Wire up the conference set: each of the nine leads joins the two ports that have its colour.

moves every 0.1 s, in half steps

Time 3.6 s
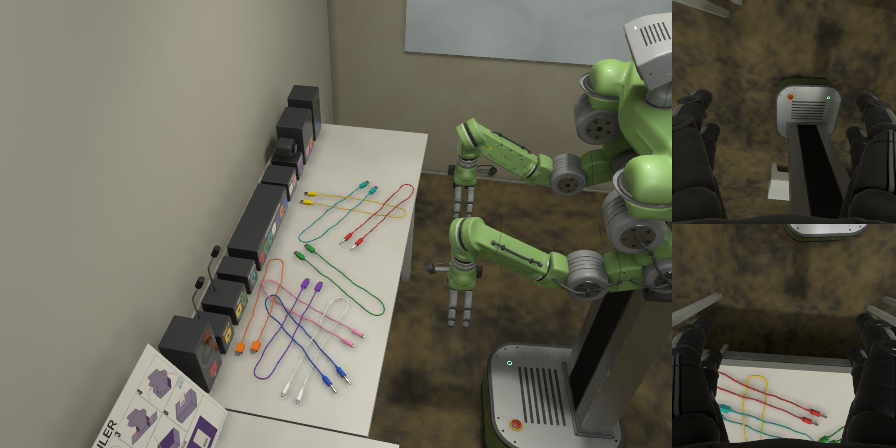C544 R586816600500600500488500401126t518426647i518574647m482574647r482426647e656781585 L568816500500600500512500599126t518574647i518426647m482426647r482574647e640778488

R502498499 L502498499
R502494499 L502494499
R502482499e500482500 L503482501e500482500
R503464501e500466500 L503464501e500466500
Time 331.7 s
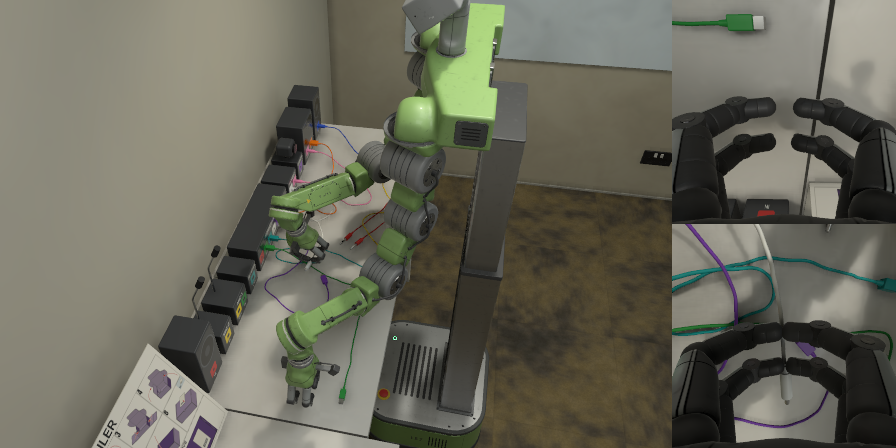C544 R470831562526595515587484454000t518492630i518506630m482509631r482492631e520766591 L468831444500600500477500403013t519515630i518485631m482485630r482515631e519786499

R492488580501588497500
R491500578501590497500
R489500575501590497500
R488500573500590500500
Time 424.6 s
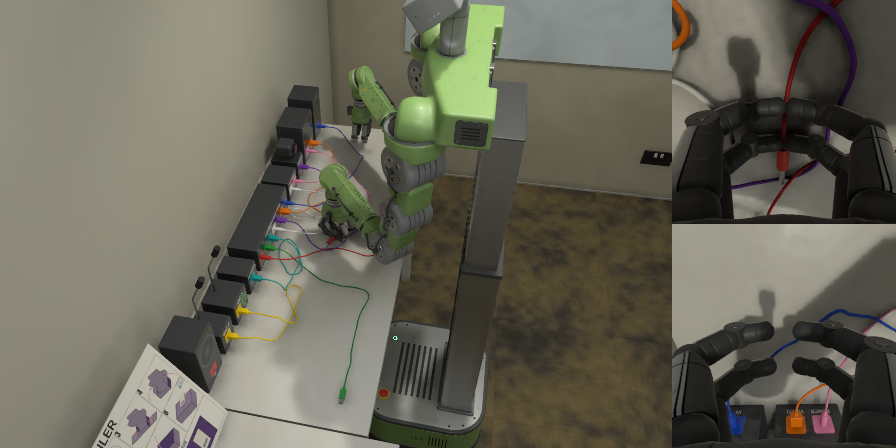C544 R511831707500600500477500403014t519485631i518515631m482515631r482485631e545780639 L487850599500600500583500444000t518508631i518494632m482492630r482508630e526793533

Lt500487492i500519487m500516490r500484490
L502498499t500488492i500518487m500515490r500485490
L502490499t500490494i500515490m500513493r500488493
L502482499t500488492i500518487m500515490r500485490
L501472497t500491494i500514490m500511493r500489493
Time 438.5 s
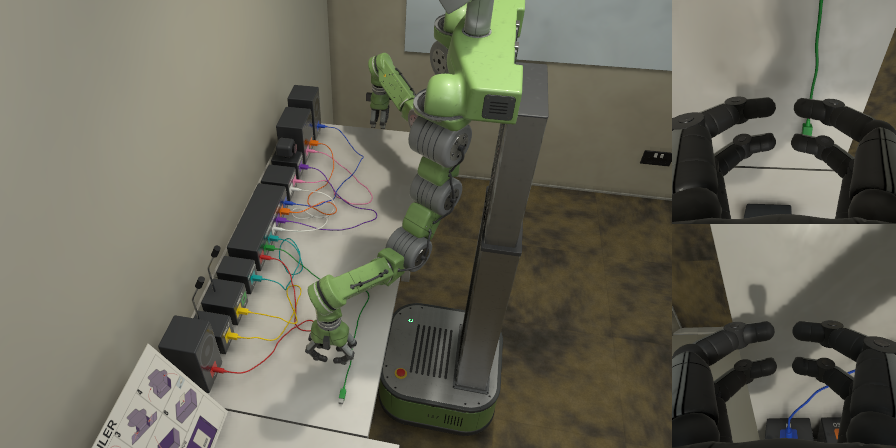C544 R529832729500600500477500403014t519485631i518515631m482515631r482485631e563781661 L484831469500600500598500481014t518515631i518485630m482485631r482515630e536787522

hold
hold
L514498481
L533500473
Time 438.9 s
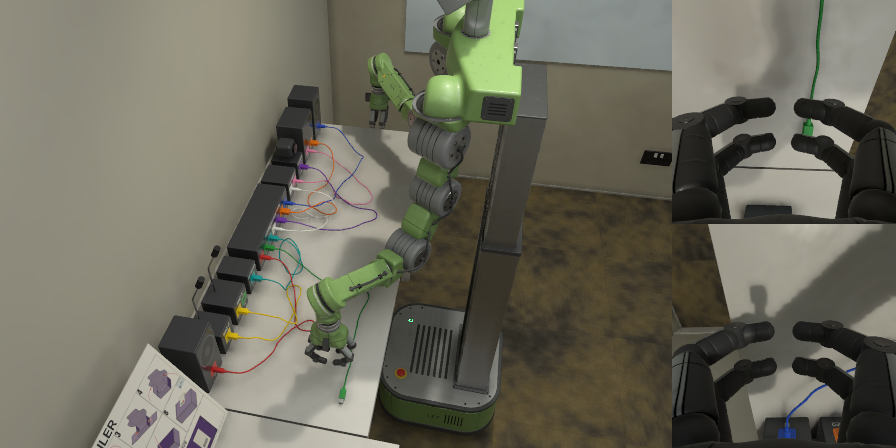C544 R528831728500600501477501403014t519485631i518515631m482515631r482485631e563781661 L484832467500600500598500481014t518515631i518485630m482485631r482515630e536787521

L544526489
L546556509
L530562513
L512552505
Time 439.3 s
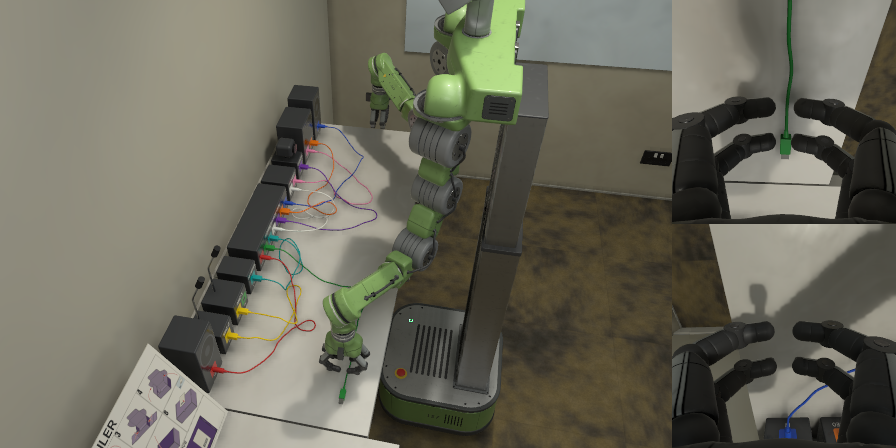C544 R528831729500600500477500403014t519485631i518515631m482515631r482485631e563781661 L492841467500600501598500481014t518515631i518485630m482485631r482515630e541790524

L503532501
hold
hold
hold
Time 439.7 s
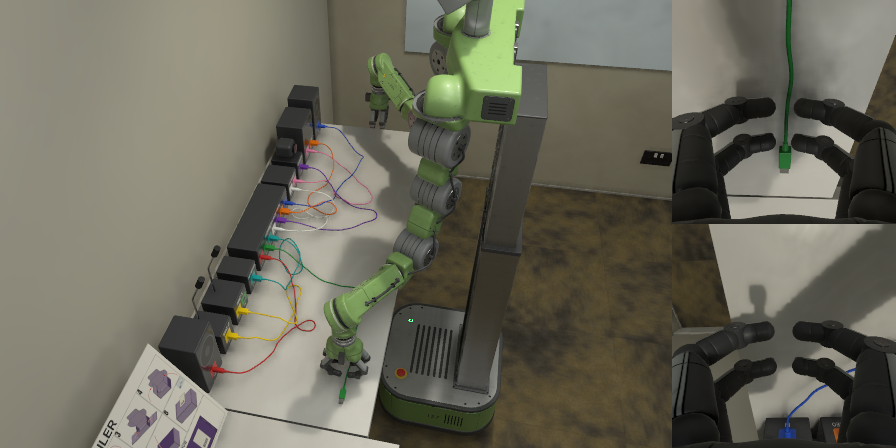C544 R528831729500600500477500403014t519485631i518515631m482515631r482485631e563781661 L492845467500600500598500481014t518515631i518485630m482485631r482515630e542791525

hold
hold
L503500501
L503500501
hold
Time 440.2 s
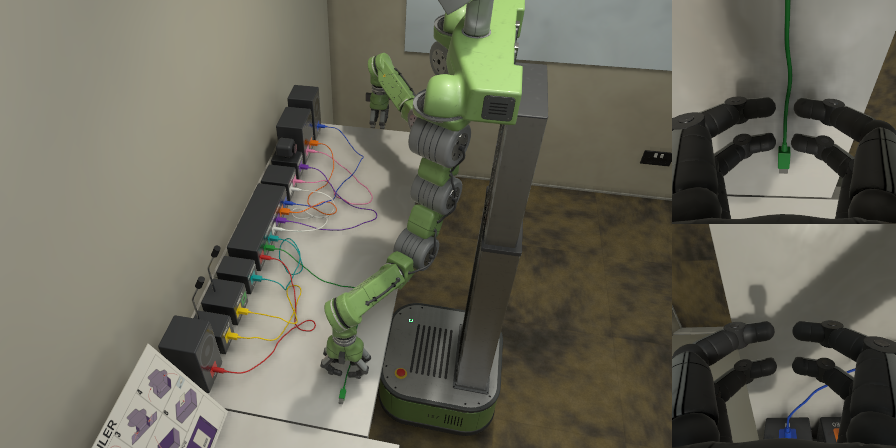C544 R528831729500600500477500403014t519485631i518515631m482515631r482485631e563781661 L493845467500600500598500481014t518515631i518485630m482485631r482515630e542791525

hold
L501502486
L501506472
L500512470500502500500
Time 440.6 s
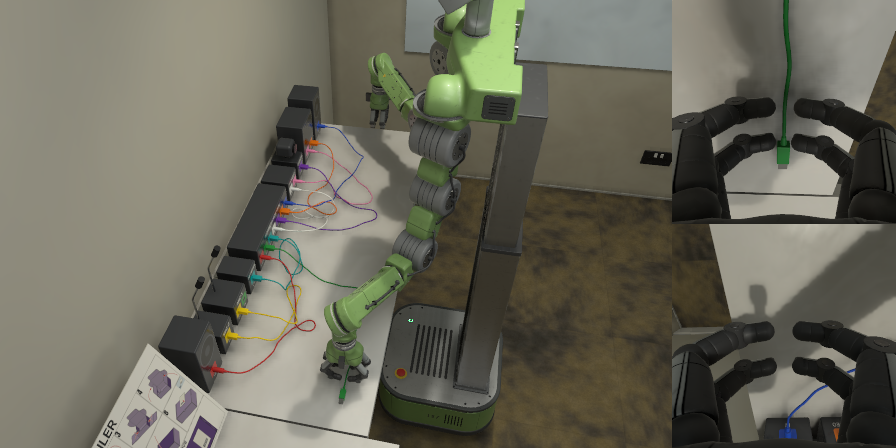C544 R528831729500600500477500403014t519485631i518515631m482515631r482485631e563781661 L492846464500600500598500481014t518515631i518485630m482485631r482515630e541790523

L500520475
L500522484
L500518491498500501500
L503512498
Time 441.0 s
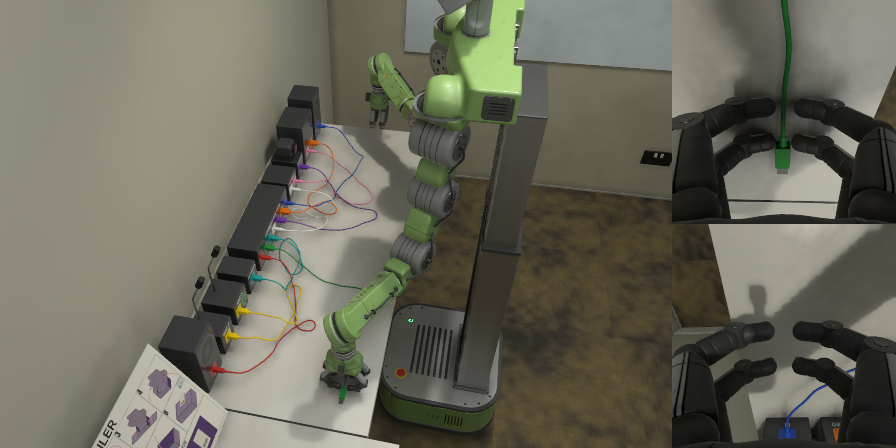C544 R528831729500600501477500403014t519485631i518515631m482515631r482485631e563781661 L492850461500600500598500480014t518515631i518485630m482485631r482515630e539790521

L502502499
hold
hold
Lt500498500i500502501m500503500r500497500
Lt500495500i500504501m500505500r500495500
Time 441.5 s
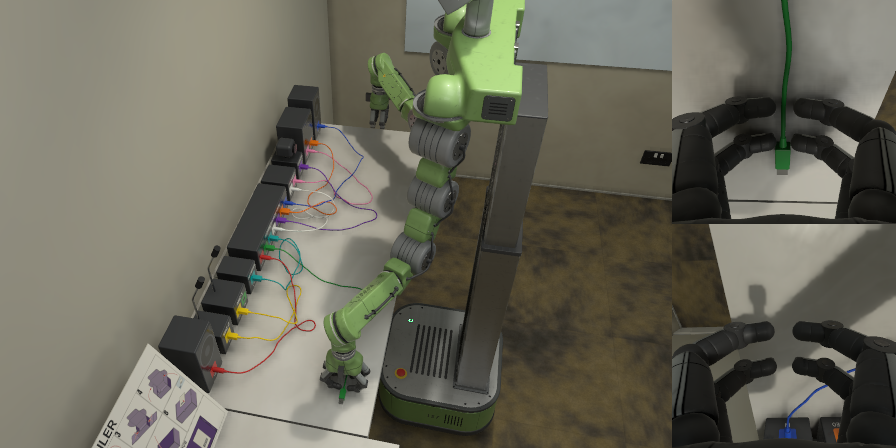C544 R528831729500600500477500403014t519485631i518515631m482515631r482485631e563781661 L492850460500600500598500480014t518515631i518485630m482486631r482514630e540790521

Li500505500m500505500
Lt500496500i500505500m500505500r500495500
Lt500497500i500505500m500505500r500495500
Lt500497500i500505500m500503500r500495500
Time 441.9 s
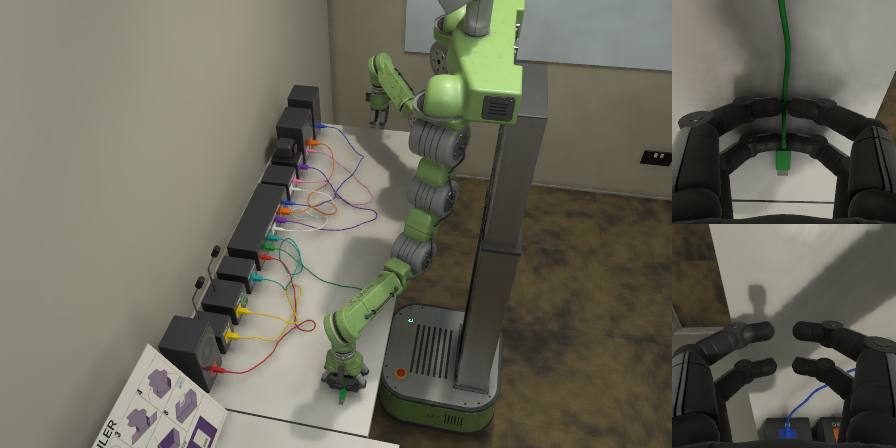C544 R528831729500600500477500403014t519485631i518515631m482515631r482485631e563781661 L492850460500600500598500480002t518509631i518491631m482491631r482509631e540790521

Lt500496500i500505500m500500499r500500499
Lt500496500i500506500r500501499
Lt500495500i500506499
Lt500499499i500503498m500501499r500499499
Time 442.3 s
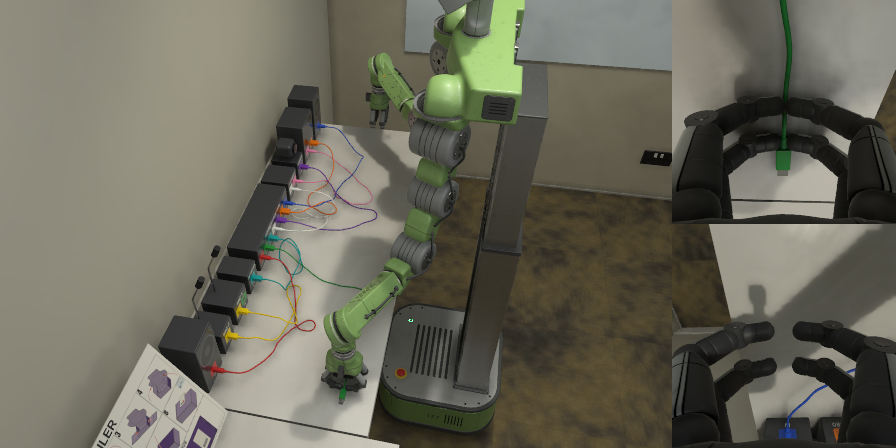C544 R528831729500600500477500403014t519485631i518515631m482515631r482485631e563781661 L492850460500600500598500480000t518508632i518493633m482490631r482510631e540790521

Lt500493494i500512491m500511494r500488494
Lt500486489i500521483m500520487r500479487
Lt500482486i500527477m500525481r500475481
Lt500483487i500525479m500523483r500477483
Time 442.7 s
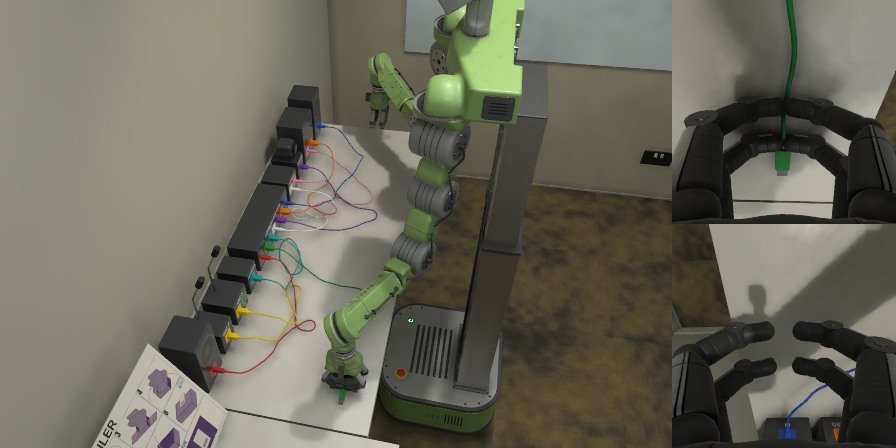C544 R528831729500600500477500403014t519485631i518515631m482515631r482485631e563781661 L492850460500600500598500480000t518507631i518493631m482492630r482507630e540790521

Lt500486490i500522484m500520487r500481487
Lt500488492i500519487m500516490r500484490
Lt500491494i500515490m500512493r500488493
Lt500493496i500511493m500509496r500492496
L502498499t500496497i500508496m500505498r500495498
L502492499
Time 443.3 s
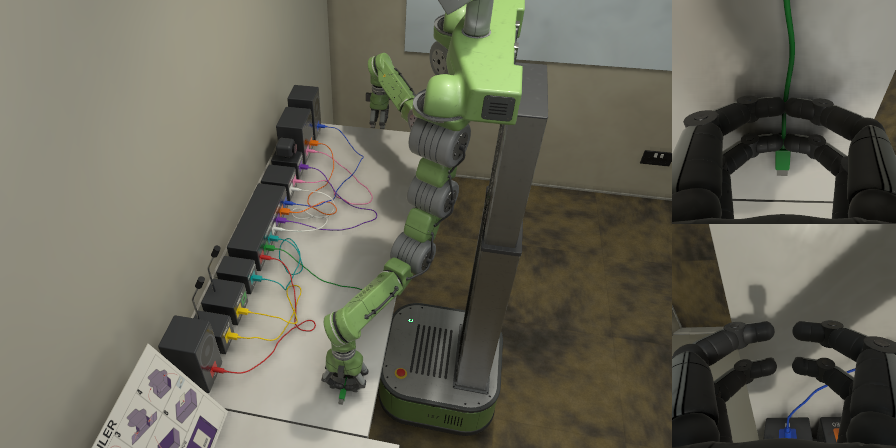C544 R528831729500600500477500403014t519485631i518515631m482515631r482485631e563781661 L492850460500600500598500480000t518507631i518493632m482492631r482508630e540790521

L503482501
L502470499
L502466499
L503478501
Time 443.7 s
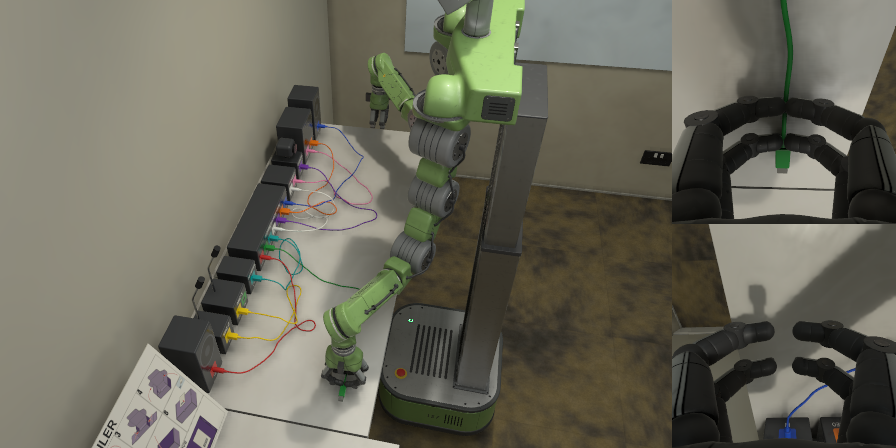C544 R528831729500600501477500403014t519485631i518515631m482515631r482485631e563781661 L492845460500600500598500480000t518508632i518493632m482492631r482508631e539790521

hold
hold
hold
hold
L493472504500502500500
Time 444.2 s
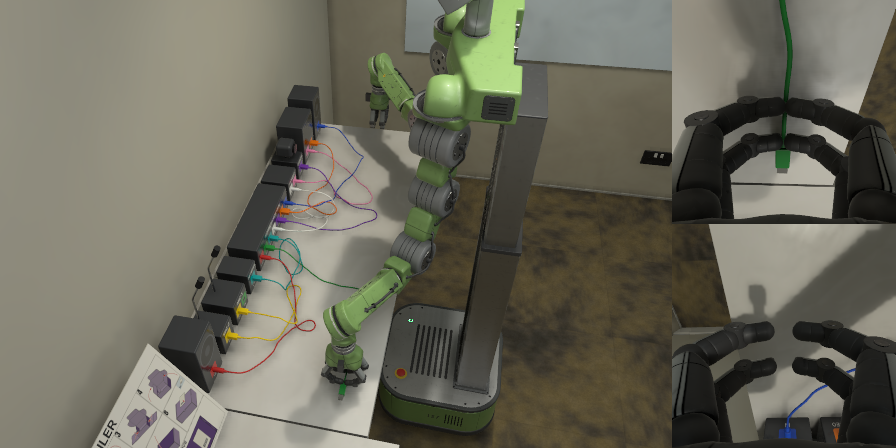C544 R528831729500600500477500403014t519485631i518515631m482515631r482485631e563781661 L492844460500600500598500480000t518508632i518493632m482492631r482508631e539790521

L484444511500506500500
L464438529500522500500
L445450549500538500500
L434472562500550500500
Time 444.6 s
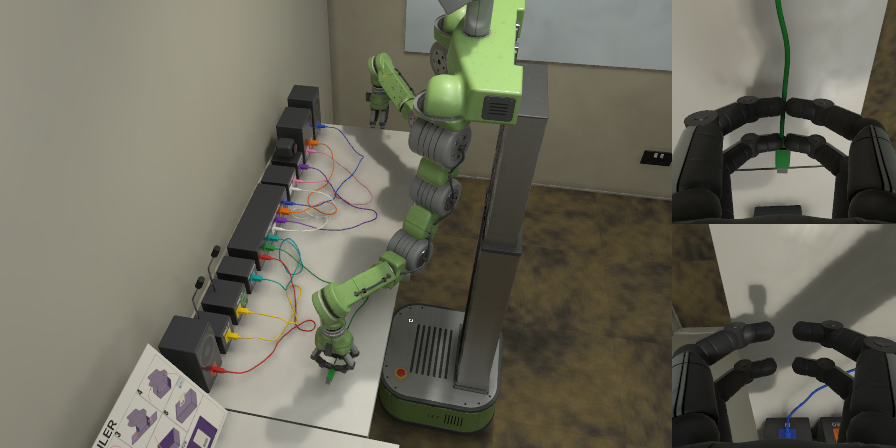C544 R528831729500600501477500403014t519485631i518515631m482515631r482485631e563781661 L484833467500600499594500465000t518508632i518493632m482492631r482508631e536787521

L431490568498558501500
L434498575499562503500
L441500579501564502500
L447500582501568502500
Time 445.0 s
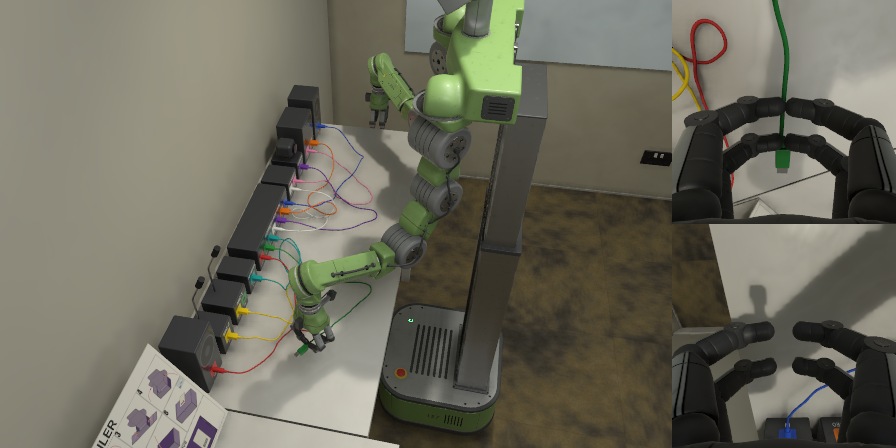C544 R528831729500600501477500403014t519485631i518515631m482515631r482485631e563781661 L471831481499600498573499431000t518508632i518493632m482492631r482508631e533787525

L449500586500570504500
L452500586500568504500
L450498587501566502500
L447498585501564502500
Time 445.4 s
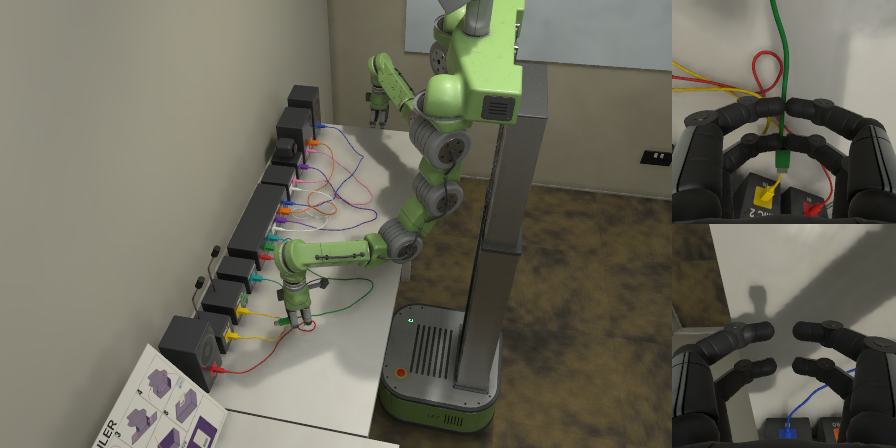C544 R528831729500600501477500403014t519485631i518515631m482515631r482485631e563781661 L459832502497600499523499403000t518508632i518493632m482492631r482508631e531786530

L442502581502562503500
L436518570502556503500
L432534554502546503500
L443544534502526503500
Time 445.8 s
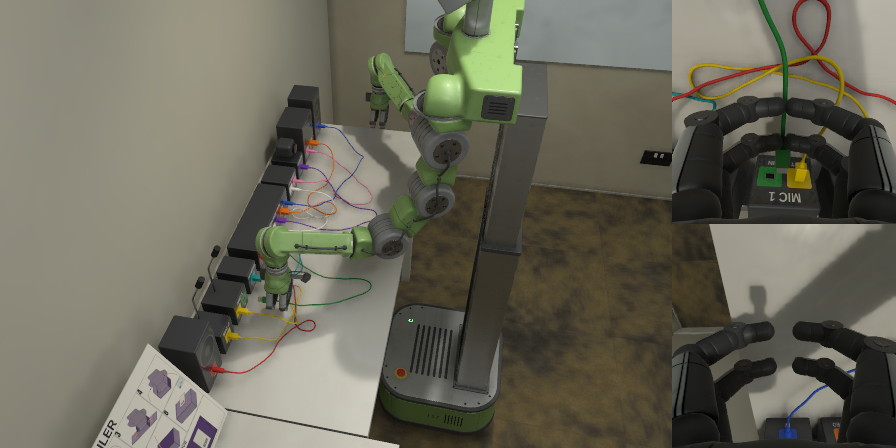C544 R528831729500600500477500403014t519485631i518515631m482515631r482485631e563781661 L445836518496600501481500402000t518508632i518493632m482492631r482508631e522785532

L460544515501508502500
L481528504
hold
hold
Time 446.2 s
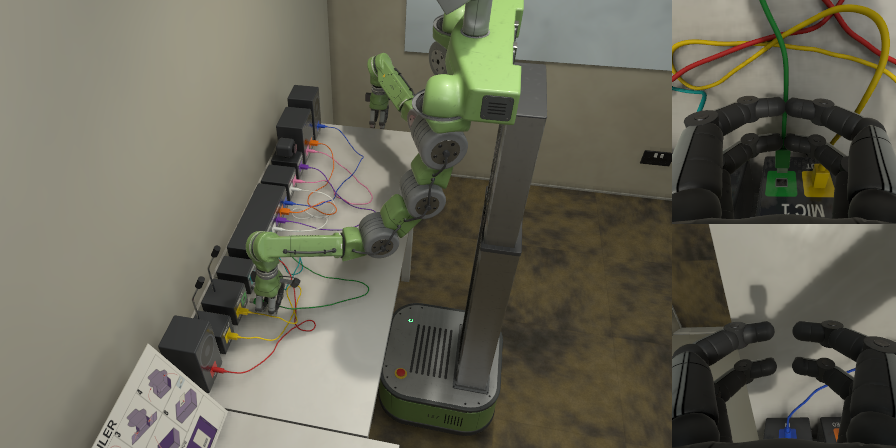C544 R528831729500600500477500403014t519485631i518515631m482515631r482485631e563781661 L439842521496600501477500403000t518508632i518493632m482492631r482508631e518784532

L503498496
hold
L496496500
L486490503500498500500
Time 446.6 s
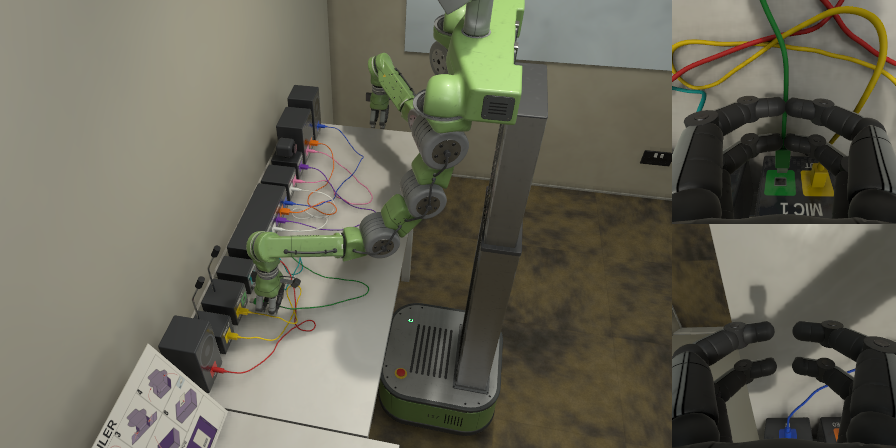C544 R528831729500600500477500403014t519485631i518515631m482515631r482485631e563781661 L439841521496600501478500403000t518508632i518493632m482492631r482508631e518784532

L482490505
L486498503
L489502501
L492504502
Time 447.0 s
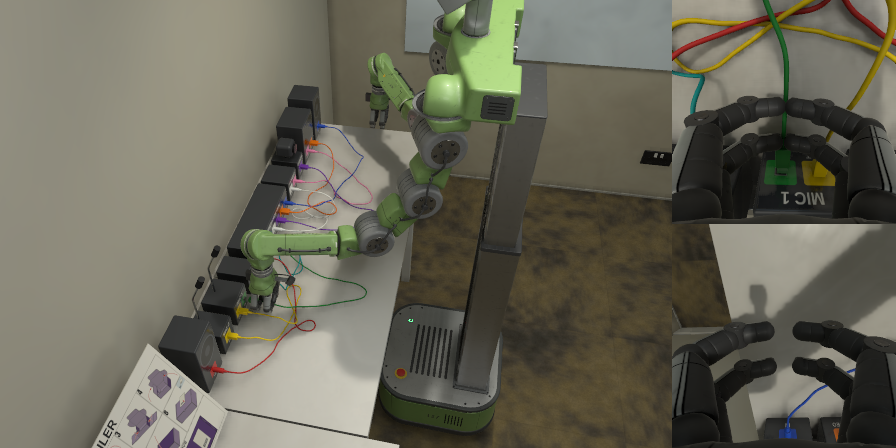C544 R528831729500600500477500403014t519485631i518515631m482515631r482485631e563781661 L435841521496600501478500402000t518508632i518493632m482492631r482508631e514782532

L492502502
L489498501
L489498501
L488496502
